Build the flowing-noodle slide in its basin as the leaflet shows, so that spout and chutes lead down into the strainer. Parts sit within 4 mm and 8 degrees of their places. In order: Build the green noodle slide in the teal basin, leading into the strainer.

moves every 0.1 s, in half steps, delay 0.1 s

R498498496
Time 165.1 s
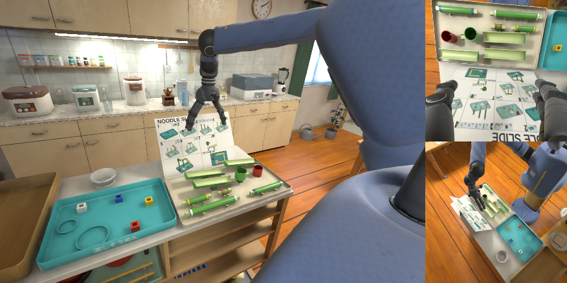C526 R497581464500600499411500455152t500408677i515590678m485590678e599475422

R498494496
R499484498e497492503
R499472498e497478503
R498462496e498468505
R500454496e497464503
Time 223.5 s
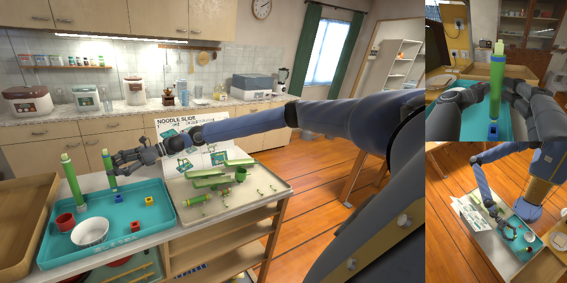C526 R409608402414520454453500588019t500479675i515520677m485520678e590559447

R500510500
R500502500
R499500498
hold
R501498497
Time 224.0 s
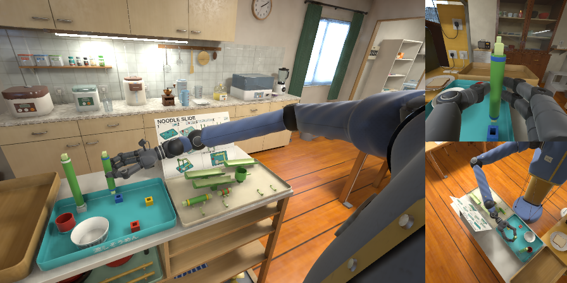C526 R408610403413520455454500589019t500479675i515520677m485520678e590561446

hold
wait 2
R510506502500502500500
R519514505499504498500
R517514504
R507510501500502500500
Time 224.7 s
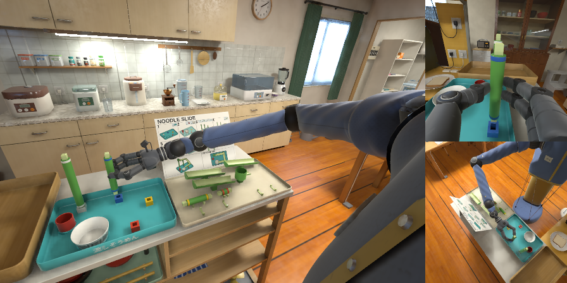C526 R411612404412520456456501590019t500479675i515520677m485520678e593562446

R502508499
R501504497
R500502496
hold
hold
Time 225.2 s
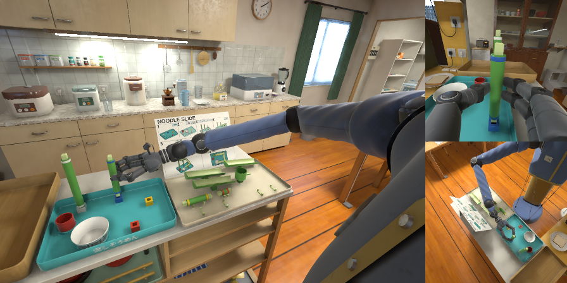C526 R412614404412520457456501590019t500479675i515520677m485520678e594563445

hold
R499500498
R499504498
R501508497
R500508496
R500508496
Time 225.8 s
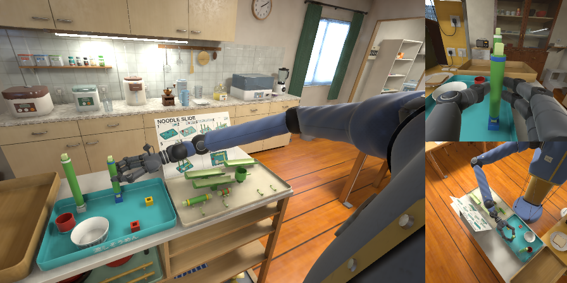C526 R412616404412520457456501590019t500479675i515520677m485520678e593564445

R500508496e496500500
R501510497
R499508498
R500510496
R500508496
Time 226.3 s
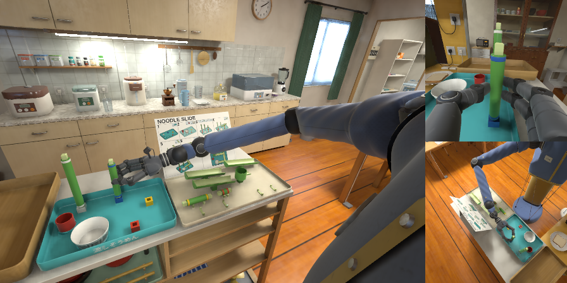C526 R412619404412520457456501590019t500479675i515520677m485520678e593565445

R501508497
hold
hold
R499498498
hold
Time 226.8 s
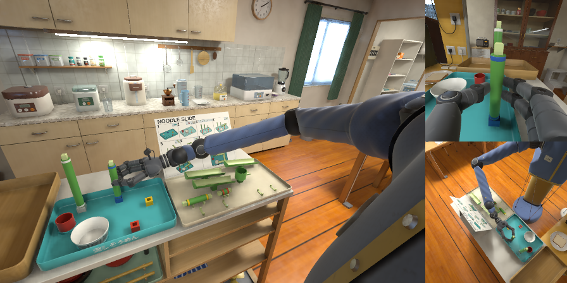C526 R412620404412520457456501590019t500479675i515520677m485520678e592566445

hold
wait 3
Rt500512496i500490497m500490497
R501498497t500499500i500499500m500499500
Rt500499500i500501500m500501500
Rt500498500i500503500m500503500
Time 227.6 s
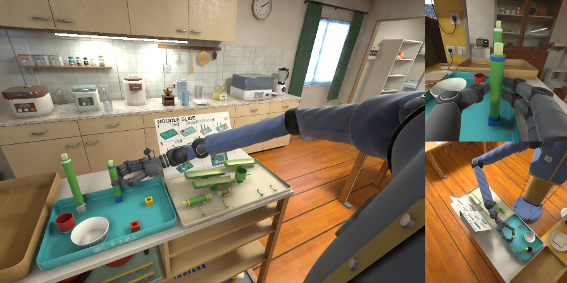C526 R412620404412520457456501590023t500476676i515521678m485521678e593565445

Rt500497500i500504500m500504500
Rt500492500i500509500m500509500
Rt500485500i500515500m500515500
hold
hold
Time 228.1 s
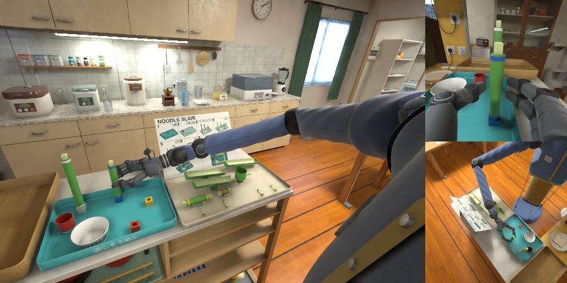C526 R412620404412520457456501590050t500463676i515535678m485535678e593565445

hold
hold
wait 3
R510492502502500499500
R528482510
R545478514517496499500
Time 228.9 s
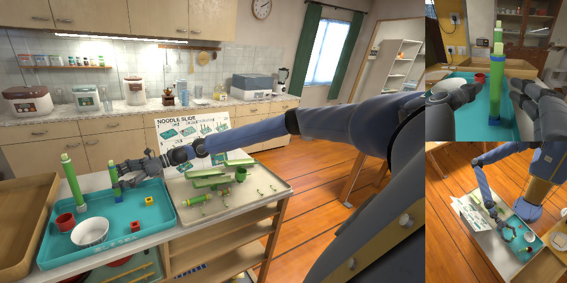C526 R413619405412521457456501590056t500460676i515538678m485538678e596564445

R558480515540492498500
R564482514557486496500e542418517
R566486514567480494500e533410517
R564488512570476492500e525414513
R563490511570472490500e524420510
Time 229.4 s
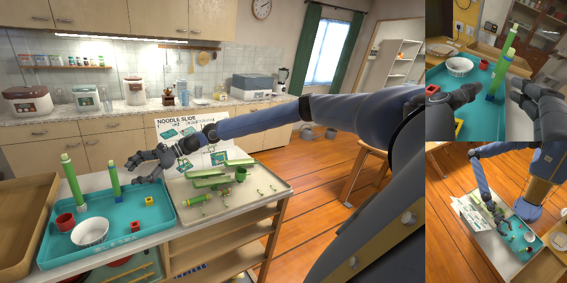C526 R430616410417541462446462575056t500460676i515538678m485538678e607544449

R563490511570468490500e514424507
R563492511567464489500
R563492511564460488500
R565494510562456487500
R565494510559452486500
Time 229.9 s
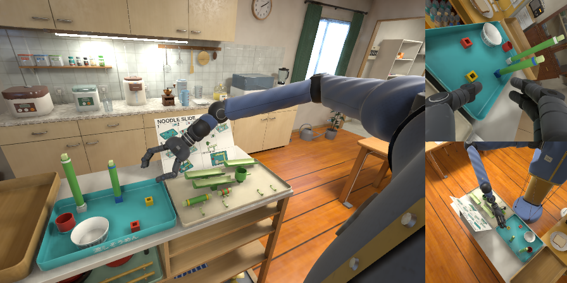C526 R449615414432568472427434519056t500460676i515538678m485538678e612526450

R563496511557450485500e496440502
R565498510554448484500e494442500
R563498511552446485500e488450498
R565498510550442484500
R567502509547440483500
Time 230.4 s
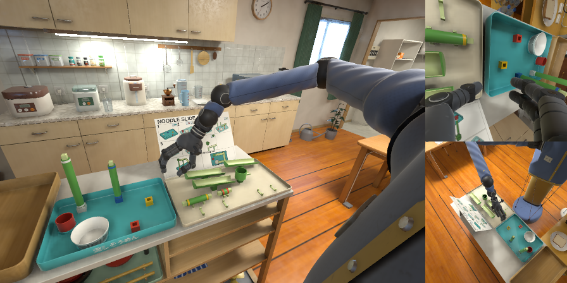C526 R467616418451586484429450450056t500460676i515538678m485538678e613512449

R567502511542438482500
R566502512538436482500e495466498
R566504512536436483500e494466496
R567504511534434482500e501476497
R569506510530432483500e507482495
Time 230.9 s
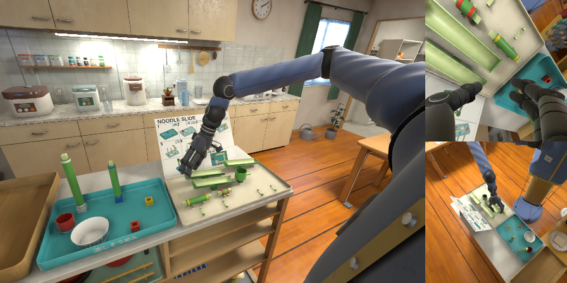C526 R487618422470595495470485406056t500460676i515538678m485538678e614504448

R568506513528430484500e513482495
R566508512524432486500e517490495
R558508510519436488500e519496494
R548512506513450490500
R535514505508468494500
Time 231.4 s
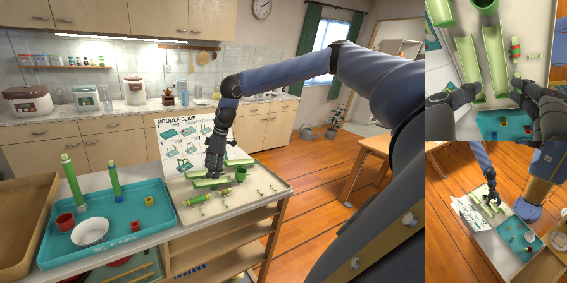C526 R505620426482598501532507406056t500460676i515538678m485538678e621501447

R520514502505484496500
R508512499
R501508497502498499500
hold
R500498496
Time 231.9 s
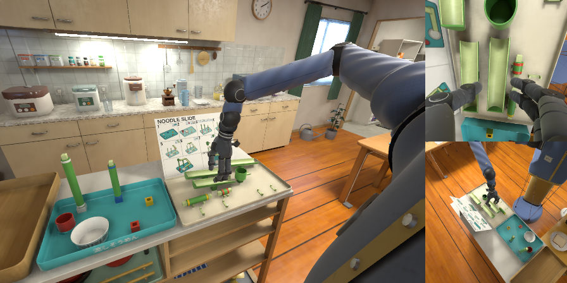C526 R509624427484599502543509410056t500460676i515538678m485538678e622503447

hold
hold
R499498498
hold
hold
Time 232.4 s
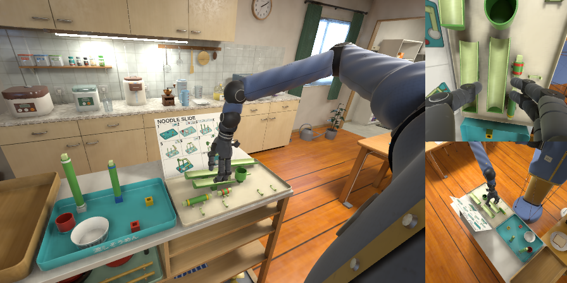C526 R509624427484599502543509410056t500460676i515538678m485538678e622503447

hold
R518506506
R534516514
R540522518
R537526515
R525534509e522516495
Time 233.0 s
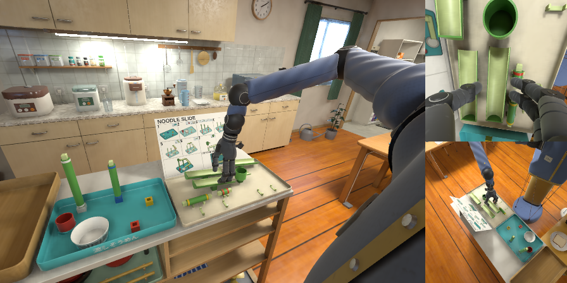C526 R515629430484599502543509410056t500460676i515538678m485538678e630507445

R510536502
R502526499
R501516497500502500500
R501506497
R501500497
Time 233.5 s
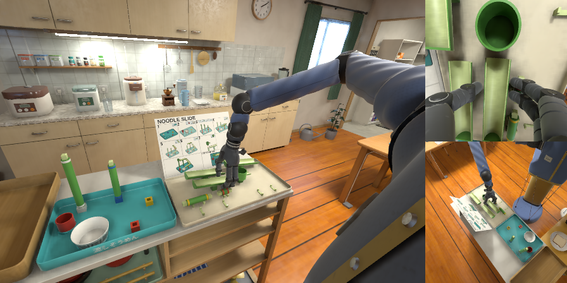C526 R518637431484599502543509410055t500460676i515538678m485538678e630509445

hold
Rm500501500
hold
Rt500503500i500496500m500496500
Rt500504500i500495500m500495500
hold
Rt500504500i500495500m500495500
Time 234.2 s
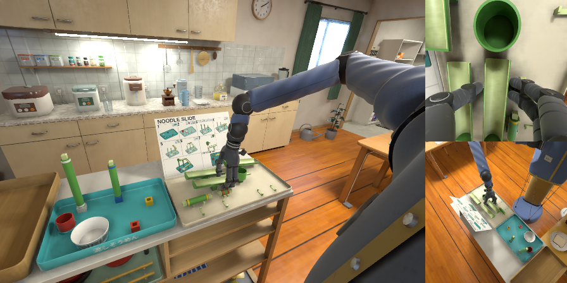C526 R518637431484599502542509410049t500463676i515535678m485534678e630510445

Rt500504500i500495500m500495500
Rt500504500m500495500
Rt500499500i500501500m500499500
Rt500506499i500495499m500495499
Rt500514496i500490497m500490497
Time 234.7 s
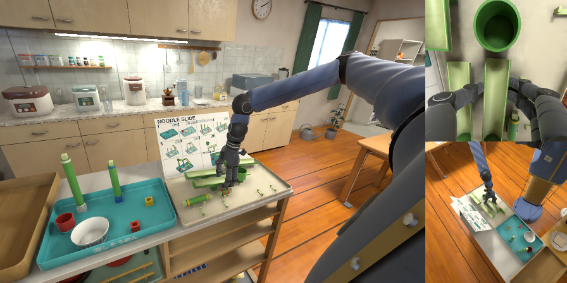C526 R518637431484599502542509410043t500465676i515531678m485531678e630510445

Rt500520494i500485496m500485496
R501494497
R503474497t500518495i500485496m500484496
R507452497
R520438500
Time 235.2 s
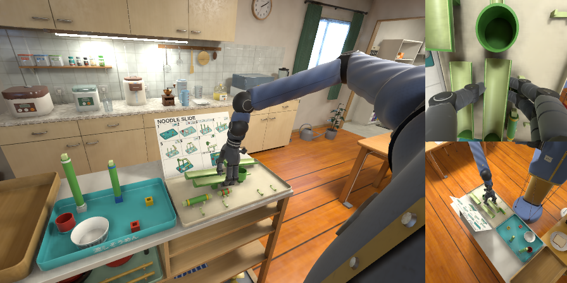C526 R519632431483599502542509410039t500468676i515530678m485530678e633508445

R531434502e551486481
R547444504e564492476
R557458507
R566472507
R573482509
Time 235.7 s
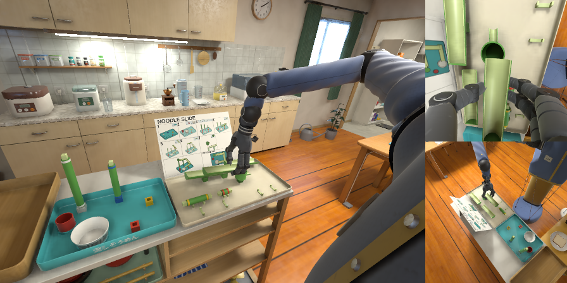C526 R532619434483599502542509410039t500468676i515530678m485530678e651508437

R577488509
R577492509
R575502508
R573512509
R568524508
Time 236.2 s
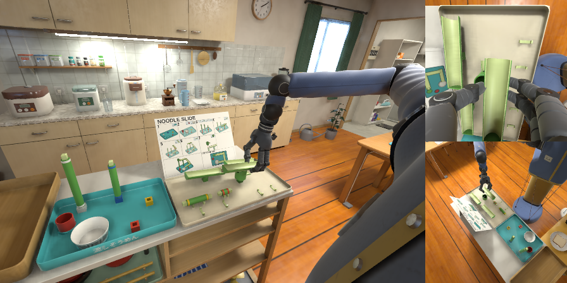C526 R554619437483599502543509410039t500468676i515530678m485530678e674519425

R563538506
R554546506
R545548505
R534546503
R522540502
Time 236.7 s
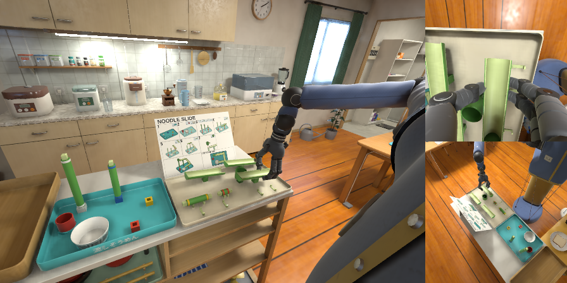C526 R568632439483599502543509410039t500468676i515530678m485530678e685526416

R513526499
R506514498
R501506497
hold
hold
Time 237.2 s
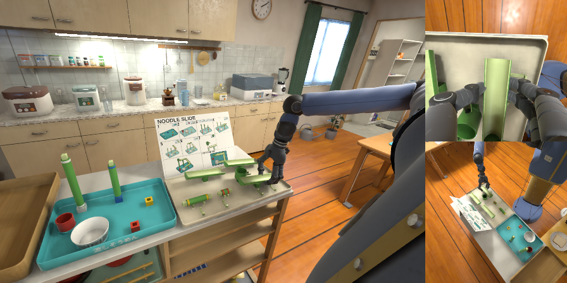C526 R569637439483599502542509410039t500468676i515530678m485530678e686526415

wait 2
Rt500509498i500492499m500492498
Rt500500499i500499500m500499500
Rt500498500i500501500m500501500
Rt500498500i500503500m500503500
Rt500497500i500504500m500504500
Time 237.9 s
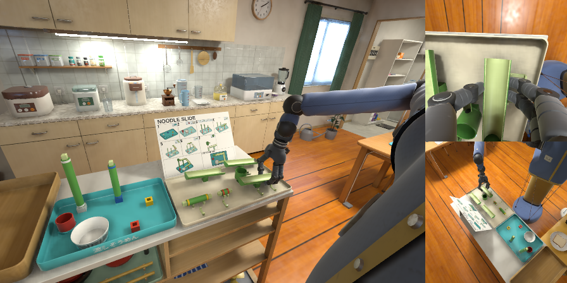C526 R569637439483599502542509410043t500466676i515531678m485531678e686526415

Rt500495500i500506500m500507500
Rm500505500
Rt500498501
hold
hold
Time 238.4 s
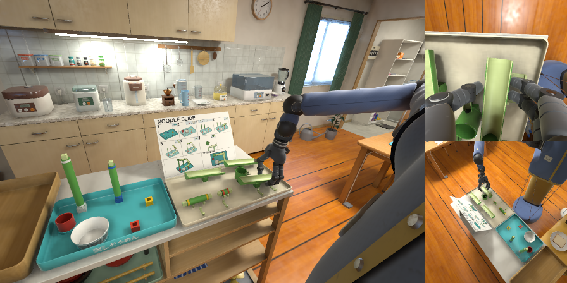C526 R569637439483599502542509410054t500461677i515538678m485537678e686526415

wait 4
R501490497
R501478497
R498464496
R498454496
R499462498
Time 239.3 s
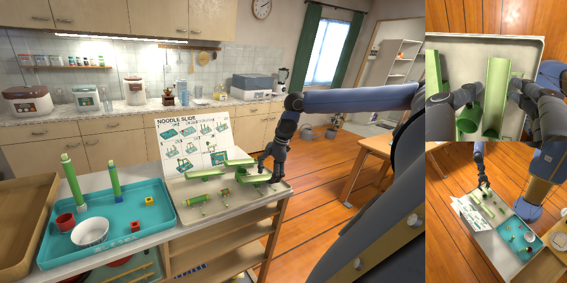C526 R569631439483599502542509410054t500461677i515538678m485537678e687527414

R499480498
hold
hold
hold
R476486484497500499500t500509500i500492500m500491500
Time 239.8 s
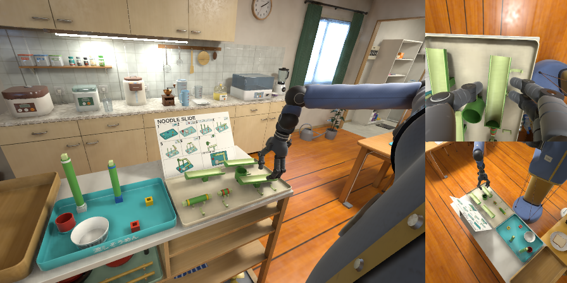C526 R569628439483599502542509410054t500461677i515538678m485537678e687526414

R447474472496500500500t500502500i500498500m500498500
R419466462494498502500t500509498i500493499m500493499
R404464456491498504500t500506500i500495500m500494500
R395472451490500502500t500505500m500495500e417458561
R390482450491500504500t500503501i500496500m500495500e405456559
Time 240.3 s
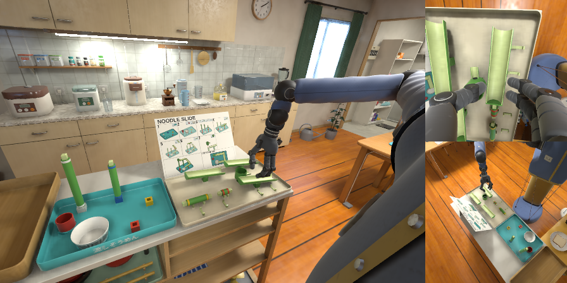C526 R550621431482598496543504410036t500471676i515530678m485529678e668517429

R390492448489500505500t500502500i500498500e403464553
R391502446489498505500t500509497i500493498m500493498e402472550
R390506448489498505500t500502500i500499500m500498500e396480546
R390510448489500505500t500499500i500499500m500501500e396486541
R392514448490500506500i500501501e395494533
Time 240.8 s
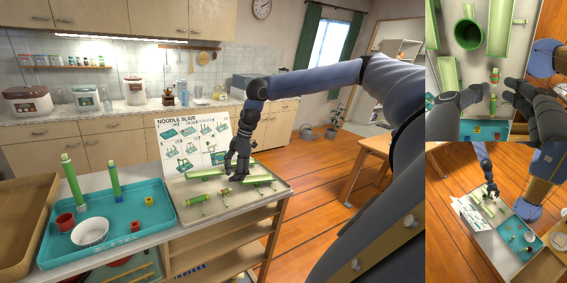C526 R520621417481597487543497410026t500476676i515525677m485524677e636508444

R395516451490500506500e399500527
R404516456492500506500
R417518461492500506500
R438520472
R458518478497500503500
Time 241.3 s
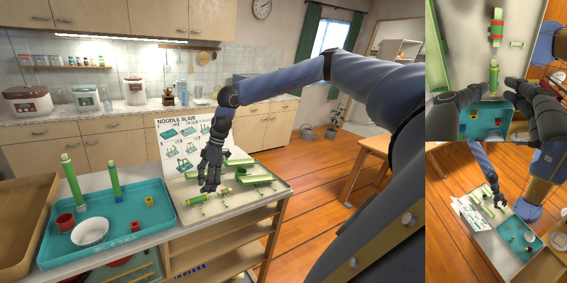C526 R493627404478595479544490411030t500473676i515526678m485526678e609509450

R478514490
R494510496499500503500
R499506498
R501502497
hold
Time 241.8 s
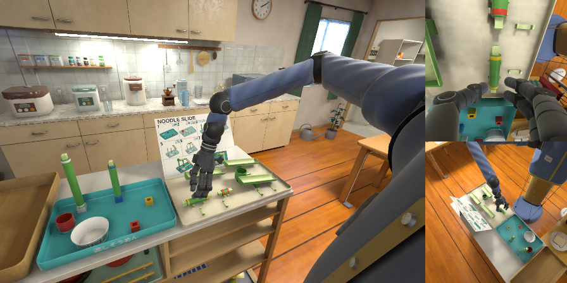C526 R489631403477595477544490411030t500473676i515526678m485526678e607511450

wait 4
R501498497
hold
hold
R502514499494500492500e481500501
R501530502489500483500e461504505
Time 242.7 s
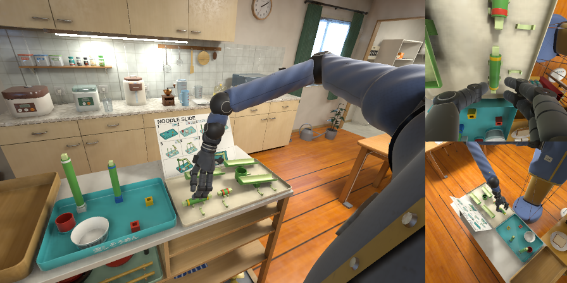C526 R490631403477595477544489411030t500473676i515526678m485526678e605511450

R499536503490500487500e465514504
R500534500495498493500e477514503
R503526497
R501514497500500500500
R501504497
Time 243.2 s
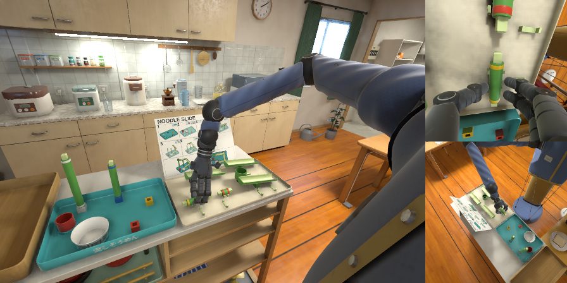C526 R490641403486595471543479412030t500474676i515526678m485526678e599514451

Rt500499501
hold
hold
Rt500503501i500495500m500496500
Rt500503501
Rt500504500i500495500m500496500
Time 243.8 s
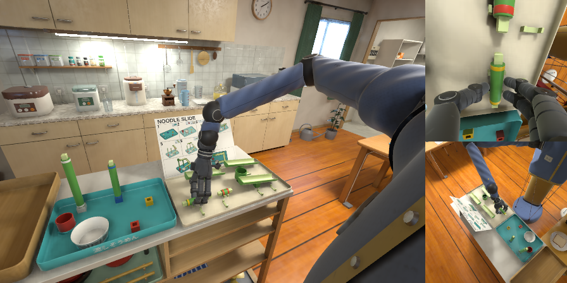C526 R490641404485595471543480412024t500476676i515523678m485524678e599514451

Rt500501500i500499500m500496500
Rt500499500m500496500
Rt500508497i500493497m500494498
Rt500518493i500486495m500488495
Rt500525489i500480493m500483493
R501488497499502498500i500481493
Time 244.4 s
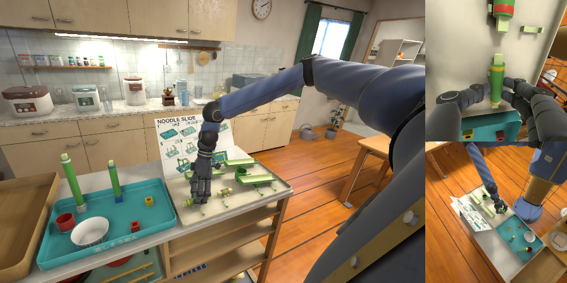C526 R490641404485595471543480412020t500479676i515521677m485521677e599514451

R500464496t500523490
R490450496497516497500t500518493i500485495m500487495
R474452496492540492500t500516494i500487496m500489496
R465462495487560490500t500518493i500485495m500487495e499496498
R463470494483570490500t500521491i500483494m500485494e508508499
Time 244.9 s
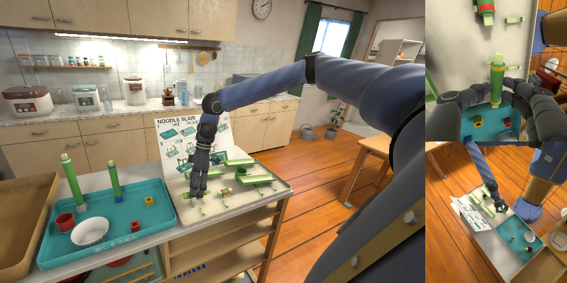C526 R485631403482594470516473405020t500479676i515521678m485521677e600511451

R461474495481572491500t500523490i500481493m500483494e516518502
R462478496477572492500e520524500
R462480496474572496500e528526499
R463482494472570496500
R463480494469570498500
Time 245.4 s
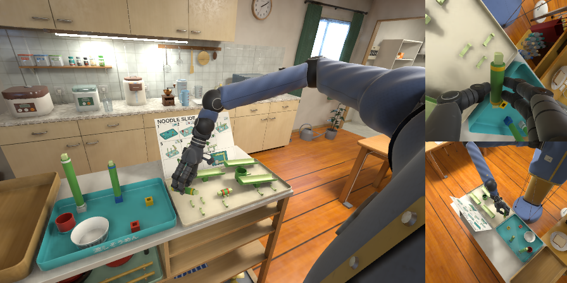C526 R474625402467588467451454426019t500479676i515521678m485521677e604517451

R463484494465568499500
R464484496463566500500e541536494
R464486496460566502500e541536494
R463486494456564503500e544544492
R465486495453560502500e540544492
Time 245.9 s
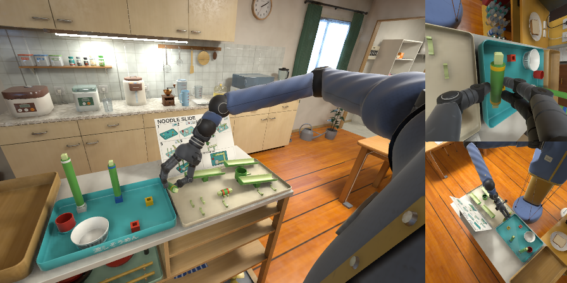C526 R462621402446576464421440490019t500479676i515521678m485521677e613526450

R465490495450558504500e537548491
R464488496448556504500
R465490495444552506500
R465490495442550507500
R465492495438546508500
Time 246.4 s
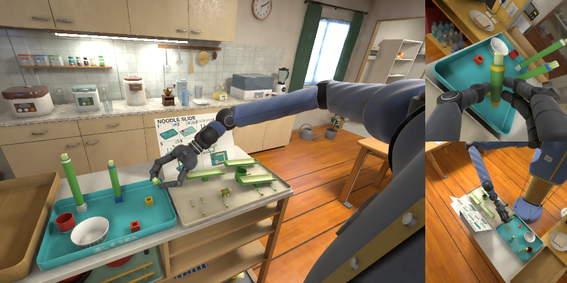C526 R452618401426556463434453559019t500479676i515521678m485521677e620539447

R465494495437544509500e521556487
R468496496437540509500e514554488
R472498494439532510500
R478506494452524509500
R484514494471516508500
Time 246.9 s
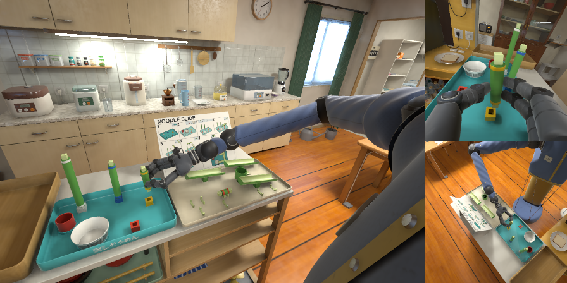C526 R443617400412531465462494592019t500479676i515521678m485521677e622553444

R490516496485508506500
R497514497t500520492i500483494m500485494
R499508498t500518493i500485495m500486495
R500504496t500515494i500487496m500488496
R500502496
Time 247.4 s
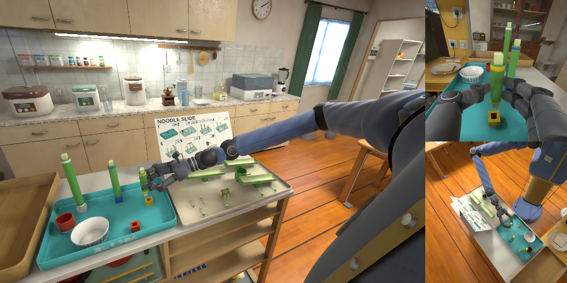C526 R442621400410527466465499594020t500479676i515521678m485521677e621558443

hold
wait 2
R501498497
R504502498
R504506500498502501500
R504508500
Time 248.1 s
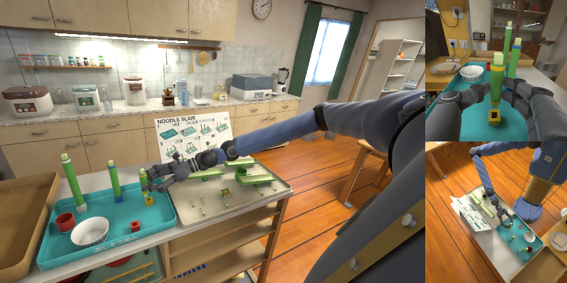C526 R442622400410526466465500594020t500479676i515521678m485521677e622559443

R504508500
R506508500
R506508498
R506508498498502501500
R504508498
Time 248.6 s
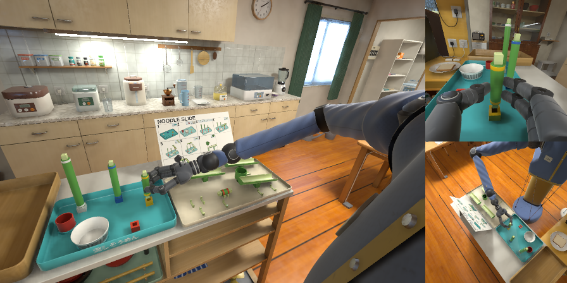C526 R443625401409526467466500594020t500479676i515521678m485521677e623560442

R502506499
R502506499
R501508497
R501510497e498500501
R501510497
